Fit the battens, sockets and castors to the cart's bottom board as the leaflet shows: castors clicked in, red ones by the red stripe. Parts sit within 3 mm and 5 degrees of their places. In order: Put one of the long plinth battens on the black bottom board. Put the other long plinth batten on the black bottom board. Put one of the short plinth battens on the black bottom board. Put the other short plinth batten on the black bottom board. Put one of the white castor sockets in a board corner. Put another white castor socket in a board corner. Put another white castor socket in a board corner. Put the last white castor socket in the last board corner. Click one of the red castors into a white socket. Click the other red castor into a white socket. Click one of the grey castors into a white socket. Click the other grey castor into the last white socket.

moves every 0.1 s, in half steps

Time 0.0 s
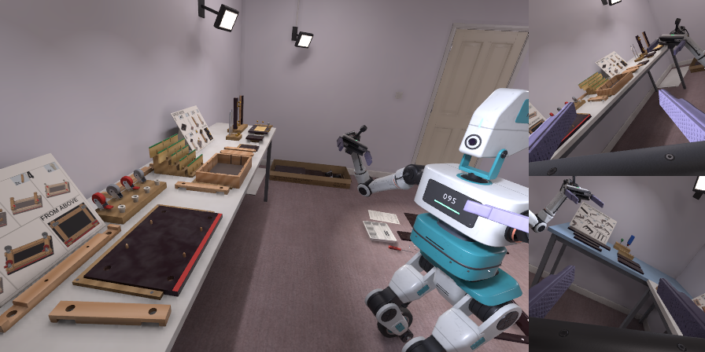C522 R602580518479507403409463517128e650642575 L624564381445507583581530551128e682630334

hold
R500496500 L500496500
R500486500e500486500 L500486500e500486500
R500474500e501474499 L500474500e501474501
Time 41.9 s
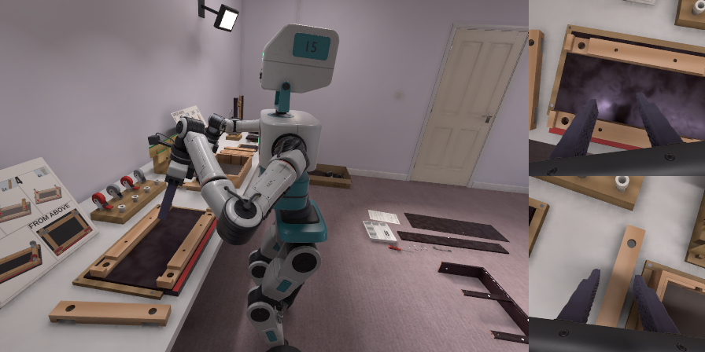C522 R426619532466594498496500600052e459575605 L428603419467594493481500598060e490574369

R505530514500528500500e500500500
R504522510500522500500e499500499
R503514506500512500500
R501508501500506500500
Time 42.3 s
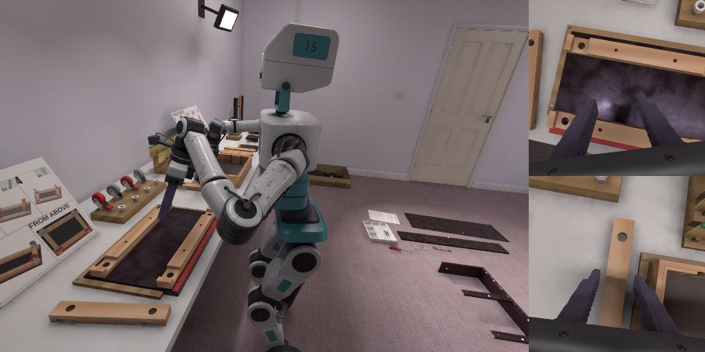C522 R427624534466594504512500599052e459575605 L428603419467594493481500598060e490574369

R501502501
hold
hold
R500518500
R500536500501498499500
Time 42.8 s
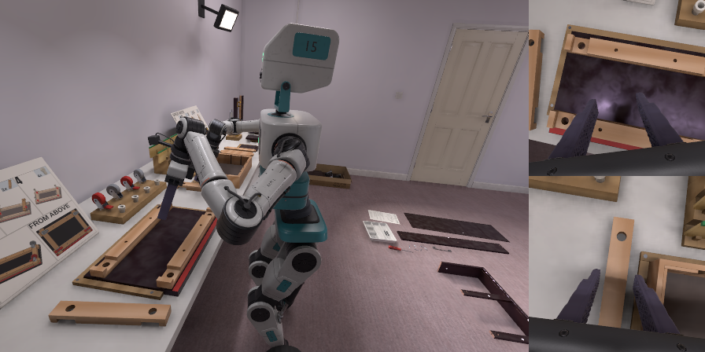C522 R427626534466594504513500599052e459576605 L428603419467594493481500598060e490574369

R500550500
R499554499
R500544500
R500526500
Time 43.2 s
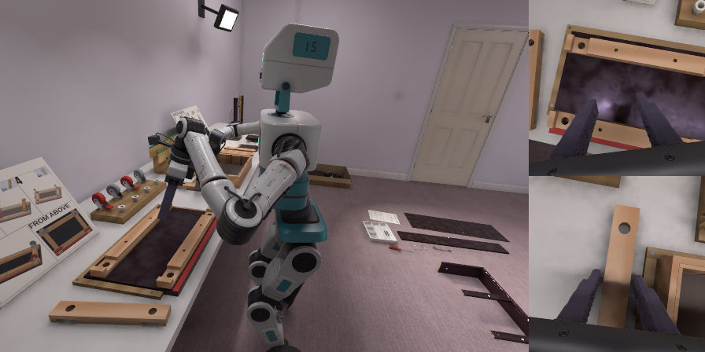C522 R427636534466594505512499599052e461581605 L428603419467594493481500598060e490574369

R500512500
R500504500
hold
R500500500499500499460
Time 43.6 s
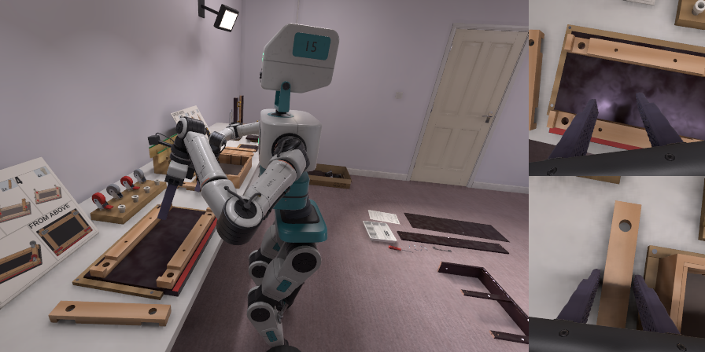C522 R427638534466594504512500599052e461582605 L428603419467594493481500598060e490574369

R500500500499500499460
R500500500500500500460
R500500500500500500460
hold
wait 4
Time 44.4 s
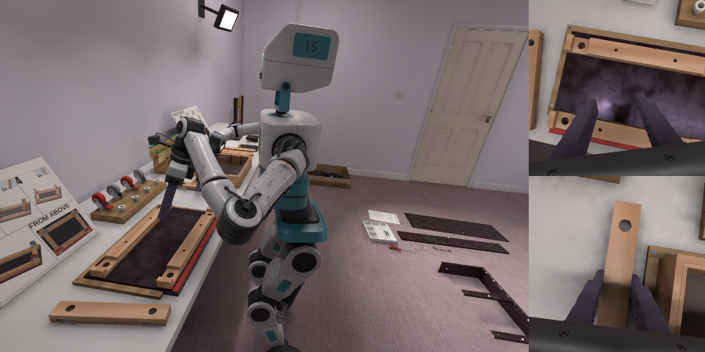C522 R427638534467594504512500599040e461582606 L428603419467594493481500598060e490574369

R500488500
R500476494
R499466463
R500460428e447486429
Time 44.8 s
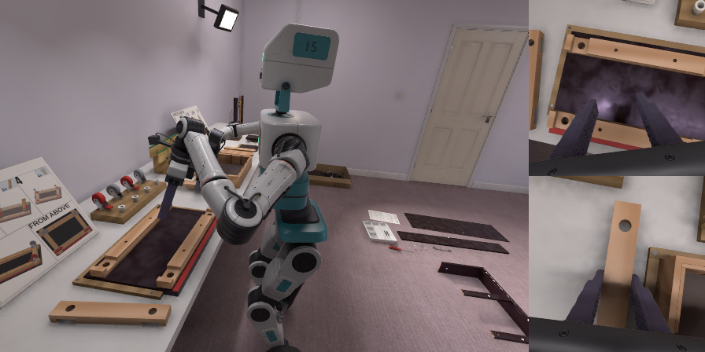C522 R427635533467594504512500599040e458581602 L428603419467594493481500598060e490574369

R501464405e436464407
R500472395e439444399
R499476394500502500500e450444397
R499478394e463450396
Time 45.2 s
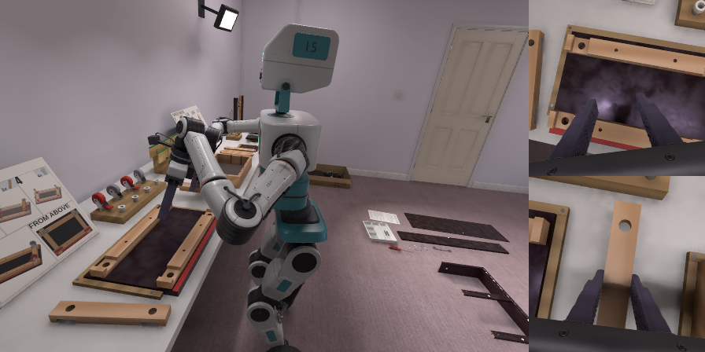C522 R426627509467594505513499599040e445571580 L428603419467594493481500598060e490574369

R499478394
R499478394
R500480392e494464398
R501488397499500501500e505462401 Le503498497
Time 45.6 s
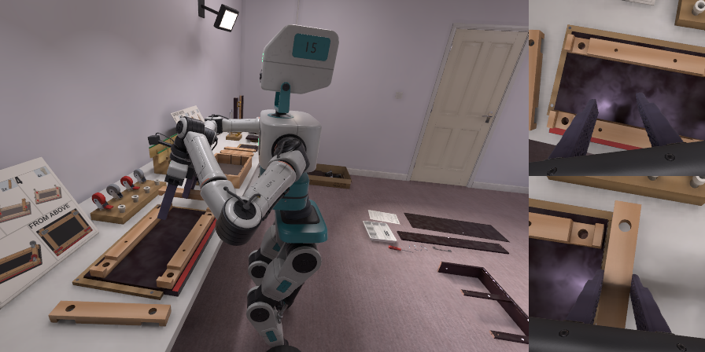C522 R426622485467594506514499599040e441563556 L428603419467594493481500598060e489574369

R499502412
R499516433
R499520463
R499518490
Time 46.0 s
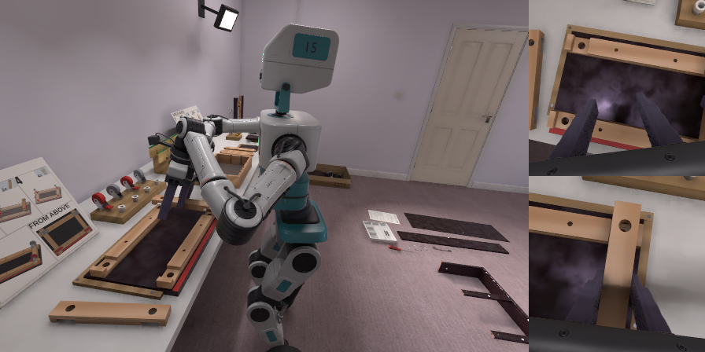C522 R426625470467594505514499599040e443562541 L428603419467594493481500598060e490574369

hold
hold
R500500500
hold
hold
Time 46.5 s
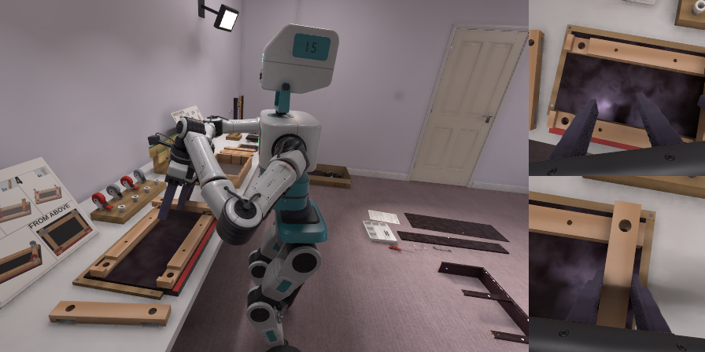C522 R426626470467594505514500599040e443563542 L428603419467594493481500598060e490574369

R499502501
R499506501
R499510501499500499500
R500512500
